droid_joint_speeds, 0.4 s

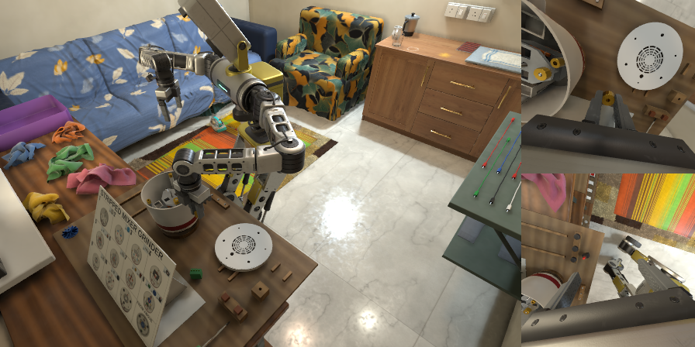R joints 98 40 -74 129 -72 102 -44, 300 -121 289, 0 0 -100, -71 -70 0, 102. L joints 97 74 -96 105 -88 90 52, 410 374 196, 1 0 -100, -37 93 0, 21. Torso joints 398. Base. Camera 546 1040 927, -37 -65 -67, -86 52 -3

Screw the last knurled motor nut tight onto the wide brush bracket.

[0.00, 0.00, 0.00, 0.00, 0.00, 0.00, 0.00, 0.07, 0.17, -0.10, -0.08, 0.00, 0.08, 0.07, 1.37, 1.00, 0.001, 0.000, 0.000, 0.000]
